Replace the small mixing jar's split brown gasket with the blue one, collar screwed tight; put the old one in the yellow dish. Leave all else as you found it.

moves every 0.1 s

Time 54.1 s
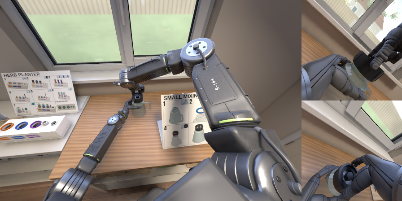C542 R478601377499600499542502591081t512489603i520589604m505590605r492534555l482533550e538528334 L477617377588507547548500412080t514509603i518418605m504416606r490414603l477412585e437604263 E471543

R500495499502538498500
hold
hold
R500499499
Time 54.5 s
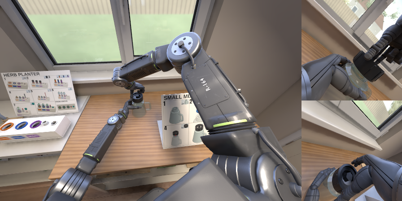C542 R478600377500600500562500578081t512489603i520589604m505590605r492534555l482533550e527524331 L477617377588507547548500412080t514509603i518418605m504416606r490414603l477412585e437604263 E471543

hold
hold
R500501499t500502501i500496501m500498500
Rt500508501i500490501m500492500
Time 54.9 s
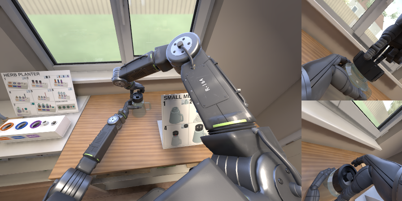C542 R478600377501600500563499578081t513490604i520586605m505588605r492534555l482533550e527524331 L477617377588507547548500412080t514509603i518418605m504416606r490414603l477412585e437604263 E471543

R501502499t500512501i500488500m500488500
R501502498t500507501i500496500m500489500
R500502498t500505500i500501500m500495500
R500501498500497500500i500497500m500499500
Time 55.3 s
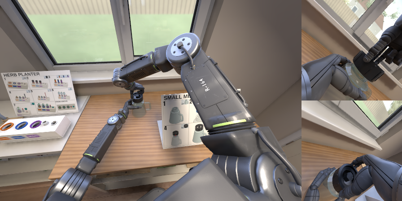C542 R478601377501600500562499578069t513498604i520580605m505579605r492534555l482533550e527524331 L477617377588507547548500412080t514509603i518418605m504416606r490414603l477412585e437604263 E471543

R500501499500477500500t500510501i500493500m500497500r500500499l500500499
R500501499500455500500t500514501i500491501m500493500r500500497l500500498
R500500498499437500500t500515501l501500498e562508510
R500500498499429501500t500517501i500491501m500493500l501500498e576528513
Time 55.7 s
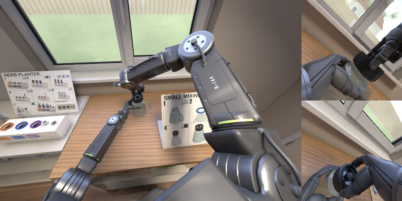C542 R478601377501600500520500598067t513500604i520579605m505579605r492534553l482533548e536524333 L477617377588507547548500412080t514509603i518418605m504416606r490414603l477412585e437604263 E471543

R500500498500426501500r499500498l501500498e577536510
R501500499501426501500t501515500i499490500m500492500r499500498l500500498 Li500527500m499518499r501507501
R501500499501428501500r500500498l500500498
R501500499500430501500
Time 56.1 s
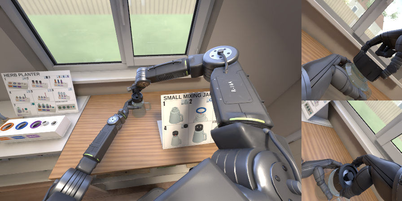C542 R478601377502600500443501582066t512500604i520579605m505579605r492534551l482533546e557533335 L477617377588507547548500412080t514509603i518418605m503416606r490414603l477412585e436604263 E471543

R500500499500433502500r500500498l500500498
R500500500500436502500
R500500500500436502500
R500499500500432502500r500501498l500501499
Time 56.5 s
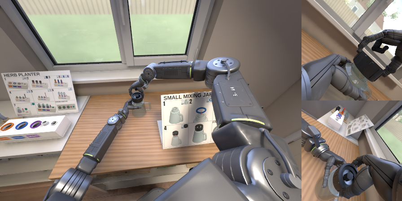C542 R478601377502600501403502524066t514500604i520579605m505579605r492534549l482533544e563541335 L477617377588507547548500412080t514509603i518418605m503416606r490414603l477412585e436604263 E471543

R500499499499428502500
R500500498498425502500e444527510
R499500498498433503500t497514500r500501499l500501499
R499499497498454503500
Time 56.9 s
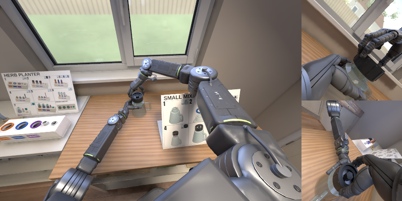C542 R478601377500600501413501450066t514500604i520579605m505579605r492535547l482534543e550551338 L477618377588507548548500412080t514509603i518418605m503416606r490414603l477412585e437604263 E471543

hold
hold
hold
R500499498500499499500
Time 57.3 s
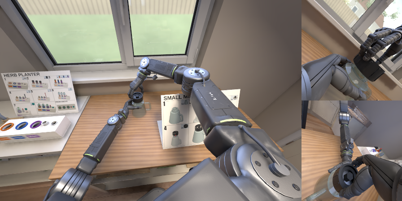C542 R478601377499600500421499439066t513500604i520579605m505579605r492536547l482535543e544552338 L477618377588507548548500412080t514509603i518418605m503416606r490414603l477412585e437605263 E471543

hold
Rt499513501i500492501m500494500
Rt500505500i500497500m500497500e495498501
R500498499500501500500t501500500i500501500m500501500 Le499499502
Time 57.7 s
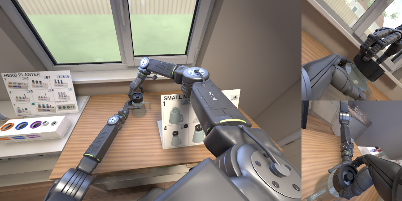C542 R478601377500600500421500439068t513499604i520579605m505579605r492536547l482535543e543552338 L477618377588507548548500412080t514509603i518418605m503416606r490414603l477412585e437605263 E471543

R500498499500518500500t500499500i500501500e519492498
R500498499500541499500t500498500i500502500m500502500
R500498498500560499500t500498500i500502500m500502500
R501498498501570500500t500496500i500505500m500505500e550473491
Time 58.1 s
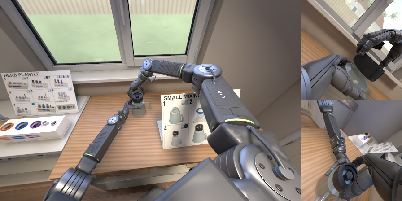C542 R478601377503600500402503478073t513496604i520582605m505582605r492536547l482535543e553548338 L477617376588507547548500412080t514509603i519418605m503416606r490414603l477412585e436604263 E471543

R500497497501570502500t500492499i499506500m500509500r500498502l501498502
R499497496501566503500m500507500r500499505l500499504 Li498527500m501518500r500508501
R498497496501562503500i500504499r500499504e505463492
R498497496501561502500i500502500l500500502e496476496
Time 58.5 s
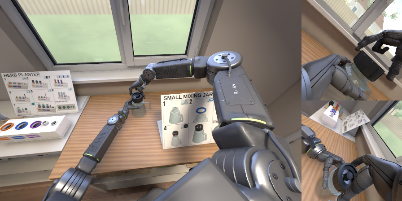C542 R478601377502600499413502550081t513489603i520589604m505589605r492534551l482534546e562536334 L477617377588507547548500412080t514509603i518418605m504416606r490414603l477412585e436604263 E471543

R498497497501562502500r500501503l500500503
R498497499502566502500t500501500r500500503
R498497500503570501500r500500503
R498496500503573500500l501500501e449490504
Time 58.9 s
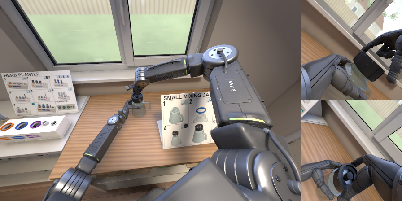C542 R478601376500600498468502595081t513489603i519588605m505589605r492534554l482533549e557532335 L477617377588507547548500412080t514509603i518418605m504416606r490414603l477412585e436604263 E471543

R499497500503572499500r500500501l501499501e441488501
R499497499503554499500t501500500l500500501
R500497498502532499500l500500501
Rt500500501
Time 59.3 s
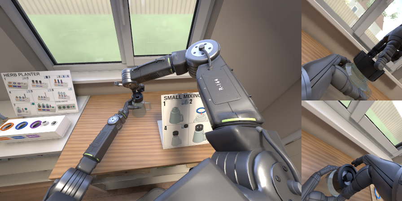C542 R478600377499600500524500597081t513489603i519588605m505589605r492534555l482533550e543529335 L477617377588507547548500412080t514509603i518418605m504416606r490414603l477412585e437604263 E471543

hold
R500499499
hold
R499500499t500505501i500495501m500495500
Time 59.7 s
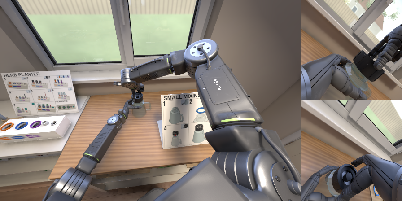C542 R478600377500600500526500597081t513490603i519588605m505589605r492534555l482533550e541529335 L477617377588507547548500412080t514509603i518418605m504416606r490414603l477412585e436604263 E471543

R499501499t500509501i500489501m500489500
Ri500490500m500488500
R500502499t500505500i501496499m500495500
Rt500501500i501505499
